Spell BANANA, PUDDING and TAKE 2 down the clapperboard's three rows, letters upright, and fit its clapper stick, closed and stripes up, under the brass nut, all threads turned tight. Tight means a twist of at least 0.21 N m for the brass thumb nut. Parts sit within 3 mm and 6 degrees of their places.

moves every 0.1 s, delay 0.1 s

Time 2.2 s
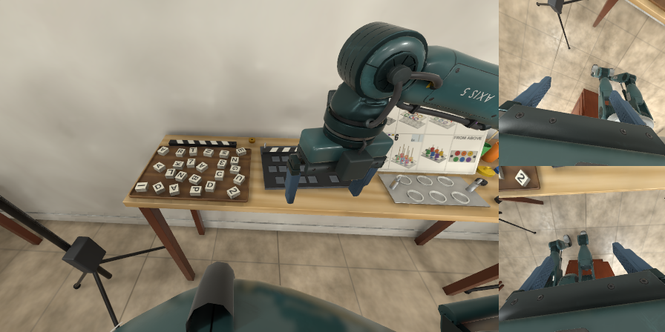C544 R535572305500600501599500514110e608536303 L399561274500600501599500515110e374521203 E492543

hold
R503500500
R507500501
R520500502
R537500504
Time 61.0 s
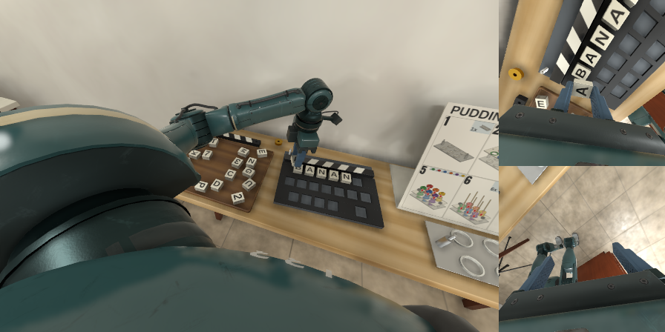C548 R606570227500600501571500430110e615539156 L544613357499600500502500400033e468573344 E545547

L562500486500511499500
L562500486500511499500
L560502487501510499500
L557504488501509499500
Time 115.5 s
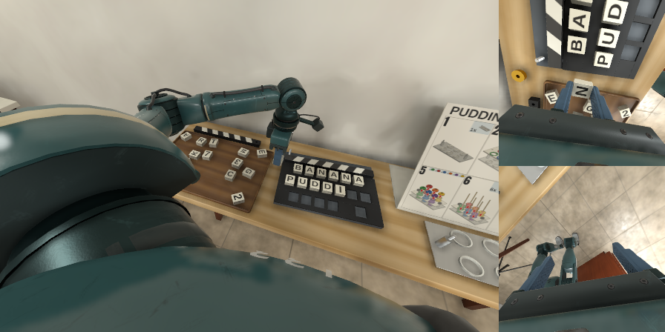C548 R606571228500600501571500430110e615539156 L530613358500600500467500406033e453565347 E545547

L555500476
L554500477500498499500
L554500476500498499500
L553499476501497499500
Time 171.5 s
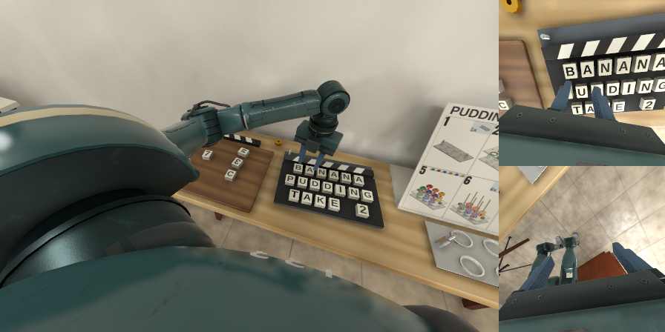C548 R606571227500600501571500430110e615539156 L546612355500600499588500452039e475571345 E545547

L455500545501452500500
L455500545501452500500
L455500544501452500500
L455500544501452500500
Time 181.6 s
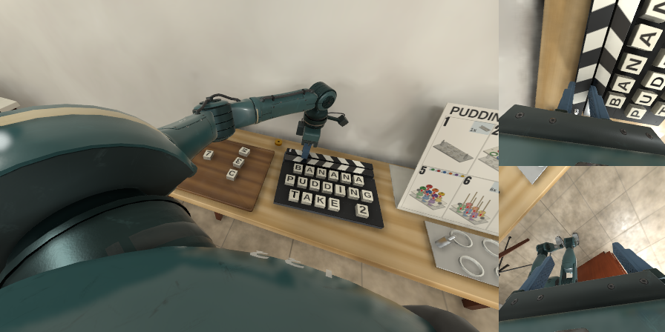C548 R606571227500600501571500430110e615539156 L553623375502600500474500403030e482567345 E545547

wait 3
L500498500
L500491500500500500503
L500483500500499500500
L498478502500496500500
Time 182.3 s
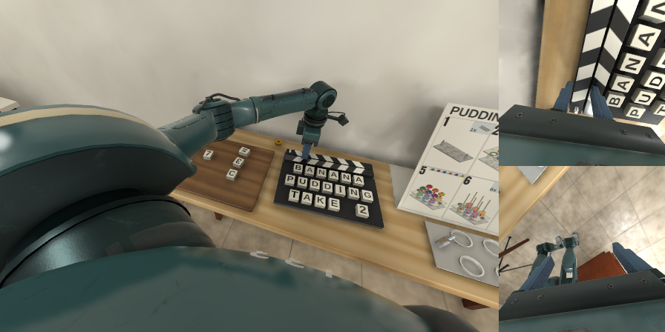C548 R606571227500600501571500430110e615539156 L553621375502600500474500403037e482567345 E545547

L495479506500488501509
L489484512500476501500
L484491517500466500500
L480497520500460500500
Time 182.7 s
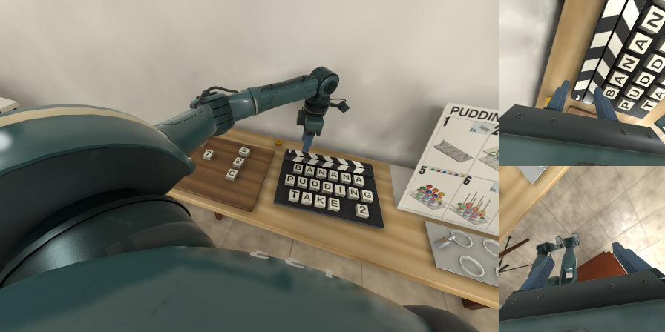C548 R606571228500600501571500430110e615539156 L551613378501600500493500400046e481564347 E545547

L479500521500457501500
L479500522500455501500
L480501521500456500500
L480504521501457500500e493498502
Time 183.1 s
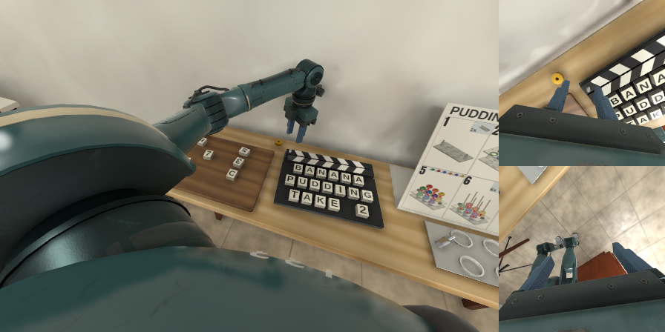C548 R606571228500600501571500430110e615539156 L542612387500600499552499415046e478564347 E545547

L482510519501461501500
L485516516501469501500
L490521511500478500500
L495519506501488500500
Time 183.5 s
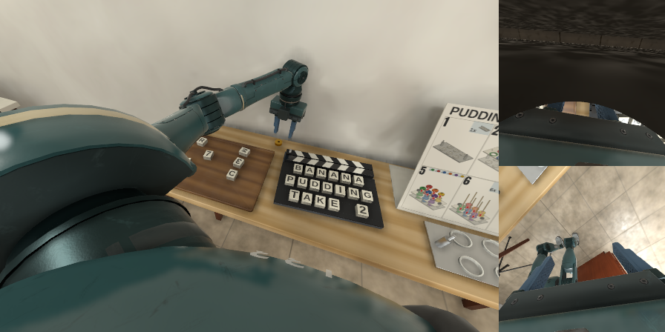C548 R606571228500600501571500430110e615539156 L534617395499600499590500456046e476564347 E545547

L498514502501495500500
L499508501
L499504501
L500502500500500500500
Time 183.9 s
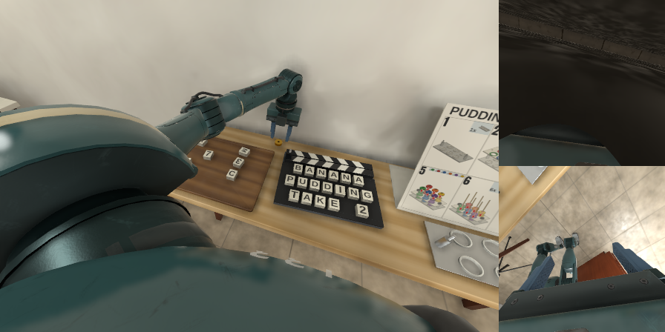C548 R606571227500600501571500430110e615539156 L532623396500600500594500467046e476567346 E545547

hold
hold
L500502500
L499505500
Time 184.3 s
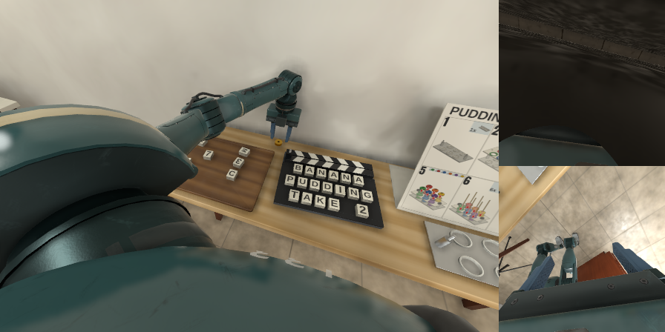C548 R606571227500600501571500430110e615539156 L532623396500600500595500467046e476567346 E545547

L499508500
L500510501
L500511500
L500510500
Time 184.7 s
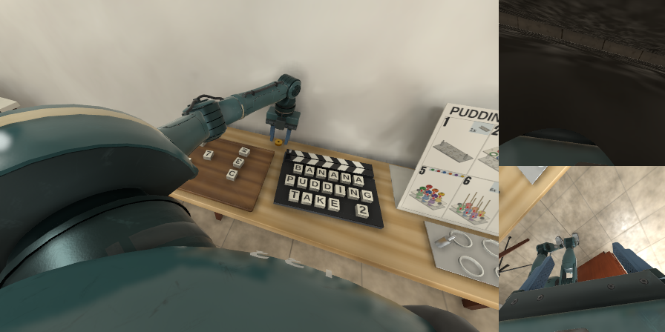C548 R606571227500600501571500430110e615539156 L532627396500600500595500467046e477568346 E545547

L500506500
L500503500
hold
hold
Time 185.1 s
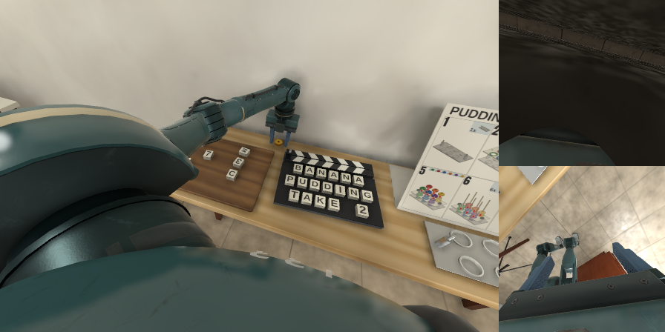C548 R606571228500600501571500430110e615539156 L532630396500600500595500467046e477569345 E545547

L500500500500500500476
hold
hold
hold
hold
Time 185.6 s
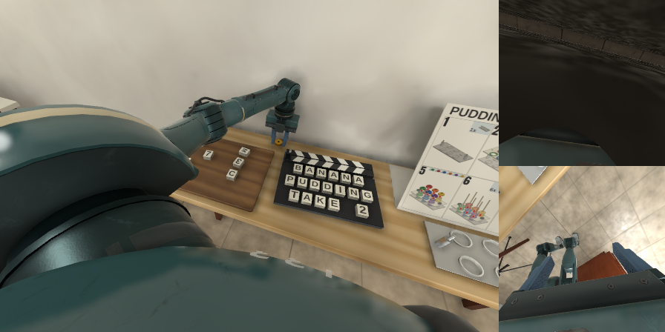C548 R606571228500600501571500430110e615539156 L532630396499600500594500467030e477569345 E545547

hold
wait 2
L500491500
L501481499
L502477495500504500500
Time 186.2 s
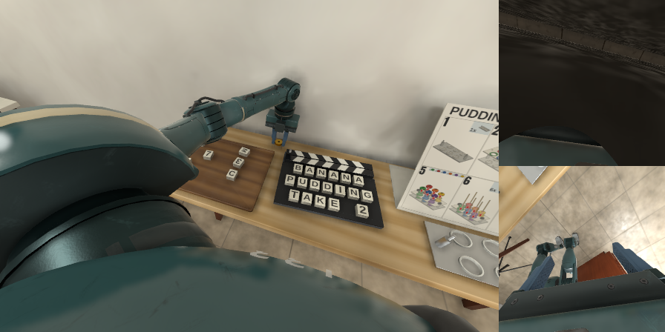C548 R606571227500600501571500430110e615539155 L532628396499600500595500467029e477569345 E545547

L505478489499511500500
L510478478499523500500
L515479467499533500500
L515487465499534501500e494498501
